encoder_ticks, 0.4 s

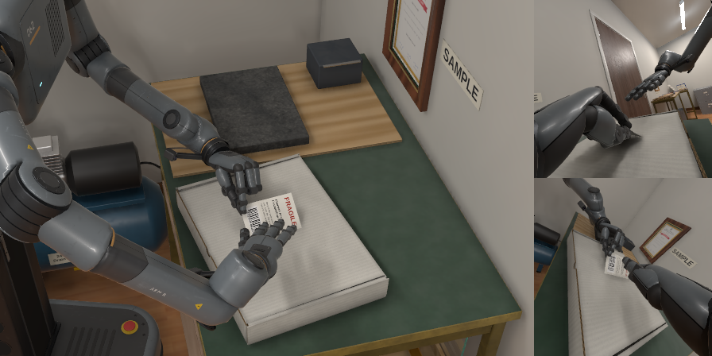R joints 56 71 -96 75 -9 48 61, 553 -260 943, 7 24 -97, 19 95 25, 27, tips 59 103 74, 33 140 101, 6 153 102, -22 144 97. L joints 0 19 -40 104 63 -8 -28, 503 -78 939, 34 -72 -61, -65 29 -70, 0, tips 16 -38 123, 24 -48 124, 6 -45 64, -14 -43 57. Torso joints 780. Camera 650 -1255 2077, -6 74 -67, 100 9 0
2690,2860,951,2899,1944,2597,2747,27,59,103,74,33,140,101,6,153,102,-22,144,97,2053,2260,1589,3229,2770,1956,1732,0,16,-38,123,24,-48,124,6,-45,64,-14,-43,57,780

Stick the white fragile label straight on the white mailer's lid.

2690,2860,951,2898,1944,2597,2747,26,58,104,74,34,142,97,6,153,101,-22,144,97,2085,2325,1540,3222,2838,2022,1722,0,21,-43,122,24,-43,122,6,-45,64,-13,-43,57,780
